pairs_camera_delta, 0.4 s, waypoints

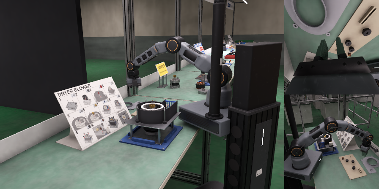R -54 -13 1713, 3 97 26, 98 -7 16, 26. Base. Camera 550, -3 -96 -26

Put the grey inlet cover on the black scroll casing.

position x=-18 y=+35 z=+65 rotation rx=+0.6 ry=+8.3 rz=+2.2 | base forward=+0 left=+0 turn_left=+0.0
